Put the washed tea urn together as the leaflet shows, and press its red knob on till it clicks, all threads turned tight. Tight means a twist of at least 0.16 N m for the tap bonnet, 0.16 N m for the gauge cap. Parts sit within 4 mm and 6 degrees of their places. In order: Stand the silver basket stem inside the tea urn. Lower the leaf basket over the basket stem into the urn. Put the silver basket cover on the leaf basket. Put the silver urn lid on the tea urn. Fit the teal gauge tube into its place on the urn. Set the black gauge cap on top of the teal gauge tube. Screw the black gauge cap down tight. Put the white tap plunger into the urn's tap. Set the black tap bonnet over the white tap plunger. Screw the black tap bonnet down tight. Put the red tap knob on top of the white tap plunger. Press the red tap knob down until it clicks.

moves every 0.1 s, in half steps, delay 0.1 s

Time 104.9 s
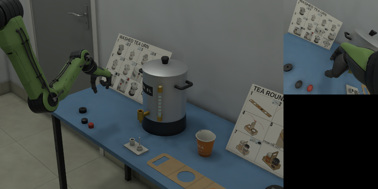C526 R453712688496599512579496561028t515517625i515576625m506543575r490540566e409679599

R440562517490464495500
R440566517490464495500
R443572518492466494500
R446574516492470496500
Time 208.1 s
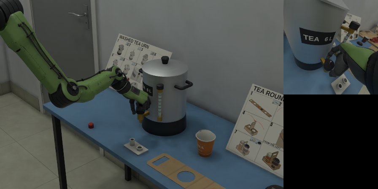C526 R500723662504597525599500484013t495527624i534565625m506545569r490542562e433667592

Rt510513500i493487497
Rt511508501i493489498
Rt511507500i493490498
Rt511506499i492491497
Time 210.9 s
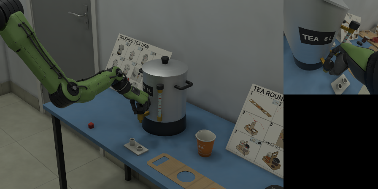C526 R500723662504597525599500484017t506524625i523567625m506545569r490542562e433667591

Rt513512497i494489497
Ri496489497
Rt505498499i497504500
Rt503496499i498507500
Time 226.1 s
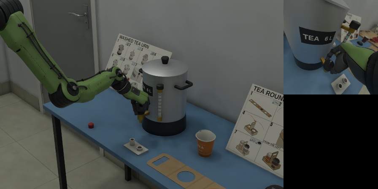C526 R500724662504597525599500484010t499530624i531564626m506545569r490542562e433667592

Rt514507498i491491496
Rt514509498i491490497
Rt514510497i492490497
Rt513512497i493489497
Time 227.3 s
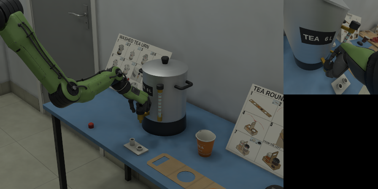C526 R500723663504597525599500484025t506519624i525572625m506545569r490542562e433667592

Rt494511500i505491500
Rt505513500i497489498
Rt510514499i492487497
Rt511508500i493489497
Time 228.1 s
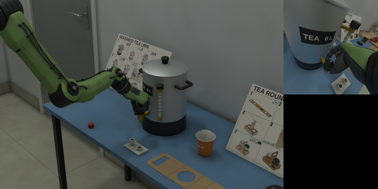C526 R500724662504597525599500484011t500529625i531564625m506545569r490542562e433667592

Rt514508497i490491496
Rt515510497i491490496
Rt513512497i492490497
Rt512514497i495489497
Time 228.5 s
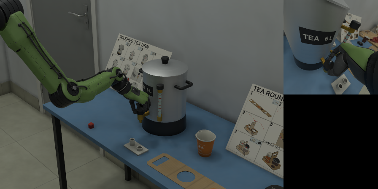C526 R500724662504597525599500484020t511521625i519567625m506545569r490542562e433667592

Rt505501499i496502500
Rt503498499i498505500
Rt501497499i499507500
Rt496498500i504505500
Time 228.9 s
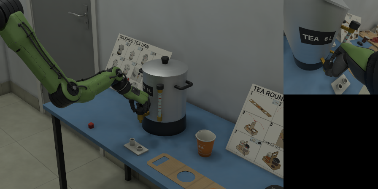C526 R500723662504597525599500484024t516519624i515571625m506545569r490542562e433667592

Rt488501500i511500500
Rt481506500i517494500
Rt482509500i516491500
Rt490510500i509491500
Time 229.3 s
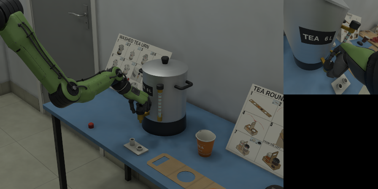C526 R500724662504597525599500484020t498522625i531569625m506545569r490542562e433667592

Rt501512500i500490499
Rt509514500i494487498
Rt510513499i492487497
Rt511507500i493490497
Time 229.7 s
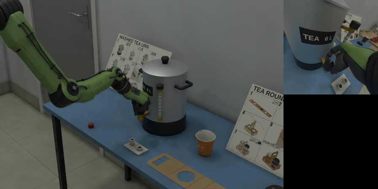C526 R500724663504597525599500484008t497531625i534563625m506545569r490542562e433667592

Rt511506500i492491497
Rt513506499i492491496
Rt514506498i491491496
Rt515507498i491491496
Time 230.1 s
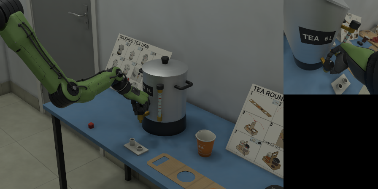C526 R500724662504597525599500484012t501528624i528566625m506545569r490542562e433667592

Rt515508498i491490497
Rt514510498i492490497
Rt513512497i494489497
Rt511513497i496489497
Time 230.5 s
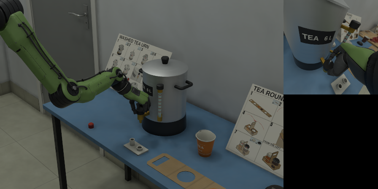C526 R500724662504597525599500484019t509523625i519568625m506545569r490542562e433667591

Rt505498499i497504500
Rt504496499i499507500
Rt500496500i501506501
Rt492499500i508503500
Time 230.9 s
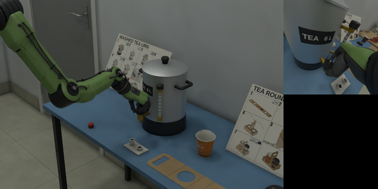C526 R500723662504597525599500484024t515519624i515572625m506545569r490542562e433667592

Rt484504500i515497500
Rt481509500i518492500
Rt487510500i512491500
Rt497511500i504490499
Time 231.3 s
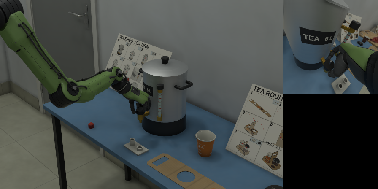C526 R500724663504597525599500484019t497523625i532569625m506545569r490542562e433667592

Rt507513500i496488498
Rt510513499i492487497
Rt511508500i493490498
Rt511507500i493491497
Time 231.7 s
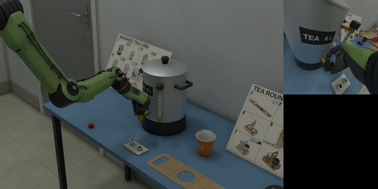C526 R500724663504597525599500484008t497531625i533563625m506545569r490542562e433667592

Rt512506500i493491497
Rt513507498i491491496
Rt514507498i491491496
Rt515509497i491491496
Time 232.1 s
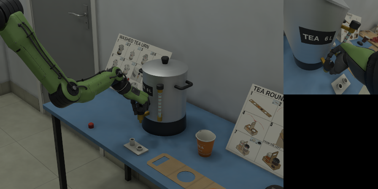C526 R500724662504597525599500484015t503525625i527566625m506545569r490542562e433667592

Rt514511497i491490496
Rt513513497i493490497
Rt511514497i495489497
Rt505500500i497503501
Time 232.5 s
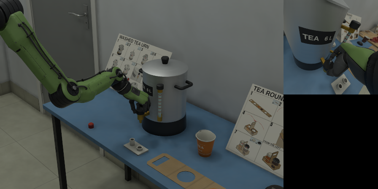C526 R500724662504597525599500484020t512521625i517567625m506545569r490542562e433667591

Rt503497499i498506500
Rt501497499i499506500
Rt496498500i505504500
Rt487502500i513499500
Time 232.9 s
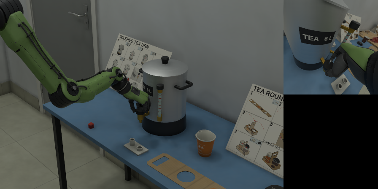C526 R500723662504597525599500484026t515518624i515573625m506545569r490542562e433667592

Rt481507500i518494500
Rt483510499i515492500
Rt493510500i507491500
Rt503512500i498489499
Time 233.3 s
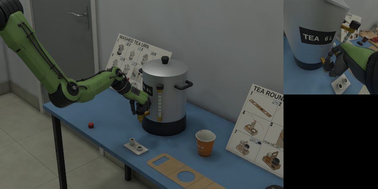C526 R500724662504597525599500484016t495525624i534567625m506545569r490542562e433667592

Rt510513500i493486497
Rt512509500i493489497
Rt511507500i493490497
Rt511506500i492491497
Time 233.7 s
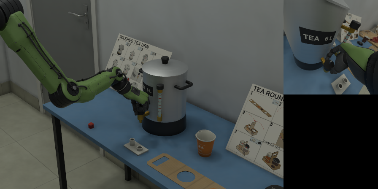C526 R500724662504597525599500484009t499530625i533563625m506545569r490542562e433667592

Rt512507499i492491497
Rt513507498i491491496
Rt514508497i491491496
R498500501t514510497i491490496
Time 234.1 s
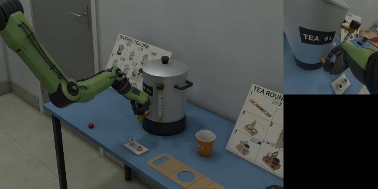C526 R500724662504597525599500484015t503526625i527566625m506545569r490542562e433667592

Rt513512497i492490497
Rt512513497i494489497
Rt506500499i495502500
Rt503498499i497504500
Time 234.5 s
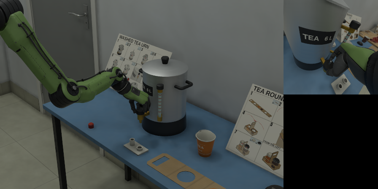C526 R500724662504597525599500484020t513521625i516568625m506545569r490542562e433667592

Rt502496499i499506500
Rt498497500i502504500
Rt491500500i510501500
Rt483505500i516496500
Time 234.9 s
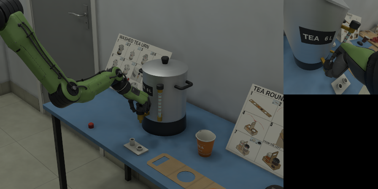C526 R500724662504597525599500484027t514518624i516574625m506545569r490542562e433667592

Rt482509500i518492500
Rt488510500i511491500
Rt499511500i502490499
Rt507513500i494487498
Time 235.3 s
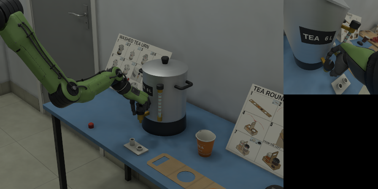C526 R500724663504597525599500484012t495528624i535564625m506545569r490542562e433667592

Rt510513500i492487497
Rt511508500i493490497
Rt511507500i492490497
Rt512506499i491491496
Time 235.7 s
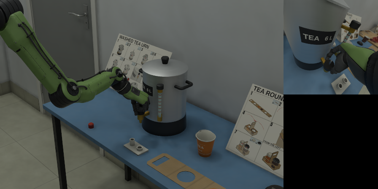C526 R500724662504597525599500484009t498530624i533563625m506545569r490542562e433667592

Rt514506499i491491497
Rt515507498i491491496
Rt516508498i491491496
Rt516509498i491490496
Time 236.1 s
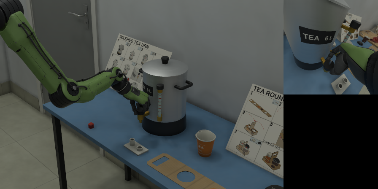C526 R500724662504597525599500484014t502527623i524567625m506545569r490542562e433667592

Rt517510498i493489497
Ri495488497
Rt511496501i496503500
Rt509492500i498506500
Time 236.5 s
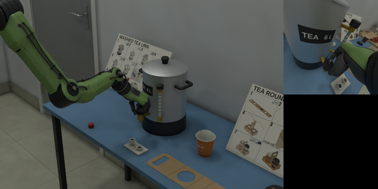C526 R500724661504597525599500484016t508525624i515568625m506545569r490542562e433667591

Rt507493500i501507500
Rt496497500i507503500
Rt486502500i514498500
Rt481507500i518493500
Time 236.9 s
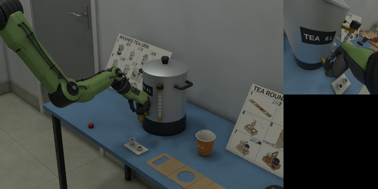C526 R500724663504597525599500484026t512518624i519574625m506545569r490542562e433667592

Rt485510500i513491500
Rt494511501i505490500
Rt505513500i497488498
Rt510514499i493487497
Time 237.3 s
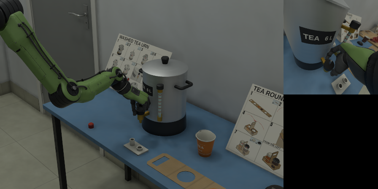C526 R500724663504597525599500484011t495528625i534564625m506545569r490542562e433667592

Rt511508500
R500500500t511507500i493491497
Rt511506500i492491497
Rt513506499i491492497
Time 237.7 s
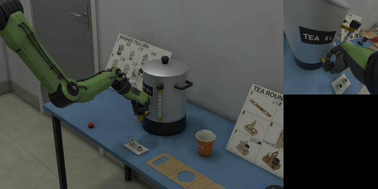C526 R500724663504597525599500484009t498530624i532563625m506545569r490542562e433667592

Rt514506498i490492496
Rt516507498i490491496
Rt517507498i491490496
Rt517508498i493490497
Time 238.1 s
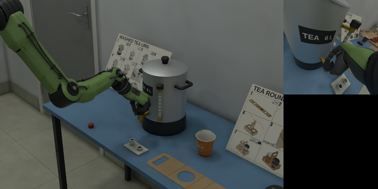C526 R501724662504597525599500484013t502528623i522567625m506545569r490542562e433667592

Ri495489497
Rt512507499i498491498
Rt510500500i498498499
Rt510492501i499506500
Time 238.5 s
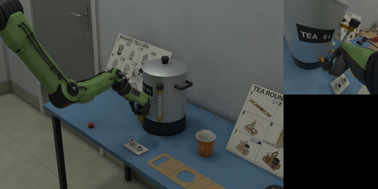C526 R500725661504597525599500484014t506527623i516567625m506545569r490542562e433667591

Rt510490502i499508501
hold
hold
hold
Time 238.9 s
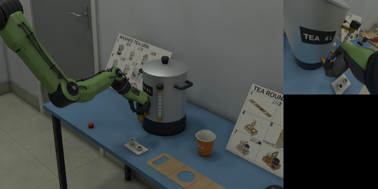C526 R500724663504597525599500484027t515518625i515574626m506545569r490542562e433667592

hold
Rm500500501
Rt499501500i500501500m500499504r500499503
Rm500499504r500499504
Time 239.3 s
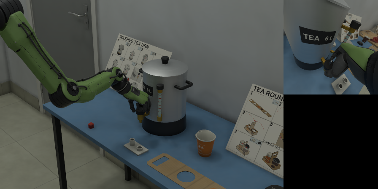C526 R500724663504597525599500484028t516517625i515575626m506545570r490542562e433667592

Rt499499500i500502500m500499504r500499504
Ri500502500
hold
hold
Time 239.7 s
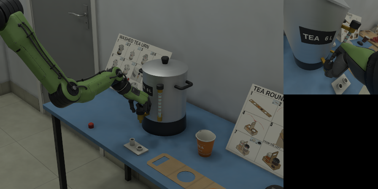C526 R500724663504597525599500484029t515517625i515577626m506544574r490540566e433667592

R500502500
hold
hold
R499502503500500500500
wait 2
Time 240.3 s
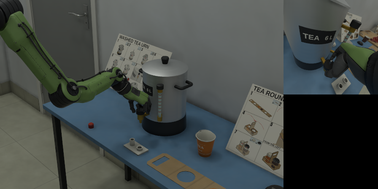C526 R500724663504597525599501484029t515516625i515577626m506544574r490540566e433667592

R500500500
hold
R500502500
hold
R500502500500500500500
hold
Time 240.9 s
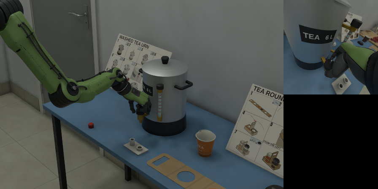C526 R500725663504597525599501484029t515516625i515577626m506544574r490540566e433667592

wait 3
R498498501
hold
R500496500
R499496498
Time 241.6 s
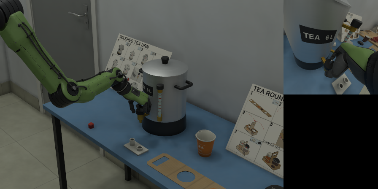C526 R500724663504597525599501484029t515516625i515577626m506544574r490540566e433667592

R499496498
hold
R500498500
R500498500500500500500
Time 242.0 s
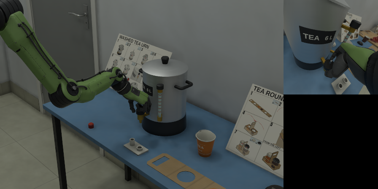C526 R500724662504597525599500484029t515516625i515577626m506544574r490540566e433667592

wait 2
Rt500506500i500495500
Ri500494500
Rt500506500i500494500
Rt500501500i500494500
Ri500494500
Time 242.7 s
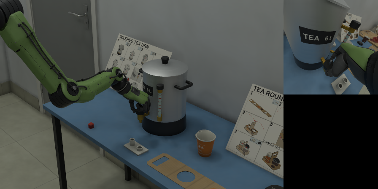C526 R500724663504597525599500484022t515520625i515571626m506544574r490540566e433667592

Ri500496500
Rt501506499i501495499m500500499
Rt501511498i501491498m500500497r500500497
Rt501512497i501490497
Rt501513497i501489497m500500497r500500497
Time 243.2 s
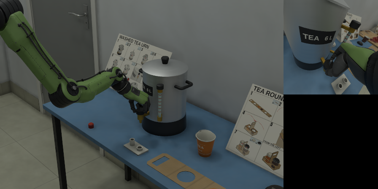C526 R500724662504597525599500484020t515521625i515569626m507544572r490541564e433667592

Rm500500497r500500497
R500498500m500500497r500500497
Rt501513498i501489498m500500497
Ri502488497m500500497r500500497
Rm500500497
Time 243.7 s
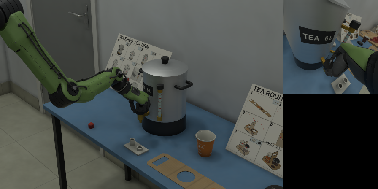C526 R500724662504597525599500484020t514522624i515569626m507544568r490541560e433667592

Rm500500497r500501497
Rt502514497m500500497
Ri502488497r500501498
Ri502487497m500501498r500501499
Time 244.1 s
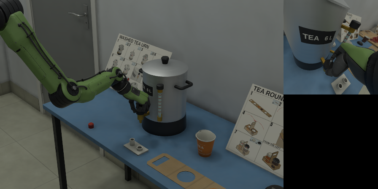C526 R500724662504597525599500484020t515522625i515568625m507544563r490542556e433667592

hold
Rt501515497r500501499
hold
Rt501506499i501494499m500500501r500499501
Rt500496500i500504500m500500502r500499503
Rt498495500i502504500m500499503
Rt492497500i508503500m500499503r500500503
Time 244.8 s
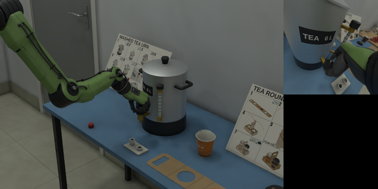C526 R500724662504597525599500484024t514519625i516571626m507545565r490542558e433667592

Rt486502500i514498500m500500503
Rt483507500i516493500r500499502
Rt488509500i512492500m500500502
Rt497511500i503490499
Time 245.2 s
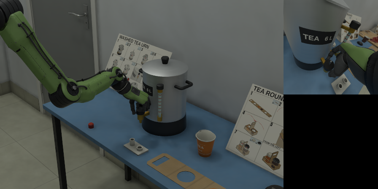C526 R500724662504597525599500484018t497523625i533567626m507544568r490541561e433667592

Rt506513500i495488498r500500501
Rt510514499i492486496m500500501
Rt511508500i493489497r500500501
Ri493490497
